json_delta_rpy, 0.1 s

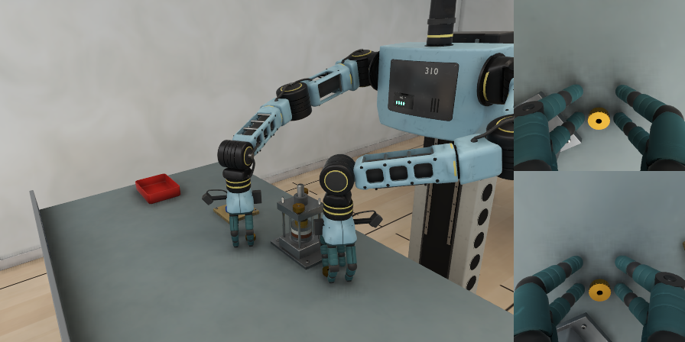R 615 -126 16, 0 0 -100, -51 -86 0, 34, tips 19 -26 131, 19 25 131, -19 26 131, -19 -26 131. L 525 120 16, 0 0 -100, 51 86 0, 35, tips 19 25 131, 19 -26 131, -19 -26 131, -19 25 131. Base. Camera 1025 622 530, -49 -79 -37, -83 55 -6

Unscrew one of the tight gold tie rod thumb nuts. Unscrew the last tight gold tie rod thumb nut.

{"right": {"position": {"x": 0.0, "y": -0.2, "z": 4.0}, "ring": {"ring_x": 0.0, "ring_y": 1.3, "ring_z": 0.0}}, "left": {"position": {"x": 0.1, "y": -0.4, "z": 3.6}}}
